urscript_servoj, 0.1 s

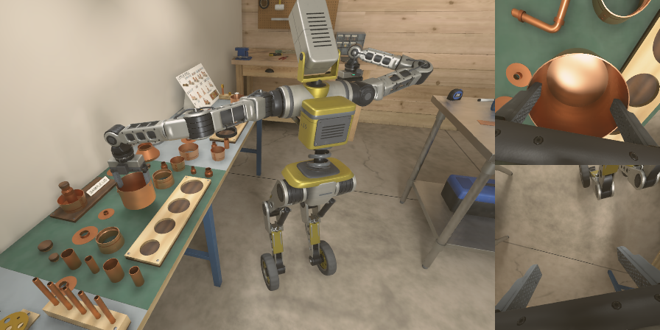R joints -4 100 31 135 -63 102 -129, 262 -307 278, 0 0 -100, 0 100 0, 110. L joints 82 126 -97 60 -78 80 -83, -12 745 127, 0 0 -100, -28 -96 0, 100. Torso joints 367. Base. Camera -842 502 720, 80 -20 -57, -25 -97 -2
servoj([-0.0677, 1.7411, 0.5464, 2.3579, -1.1055, 1.7730, -2.2524]) # right
rq_move(0) # right
servoj([1.4237, 2.1933, -1.6991, 1.0477, -1.3677, 1.4019, -1.4538]) # left
rq_move(23) # left
set_torso([0.367])
set_base([0.000, 0.000, 0.0000])

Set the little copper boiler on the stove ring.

servoj([-0.0668, 1.7334, 0.5443, 2.3586, -1.1099, 1.7763, -2.2536]) # right
servoj([1.3469, 2.2455, -1.6078, 1.2926, -1.3698, 1.4066, -1.2576]) # left
rq_move(15) # left
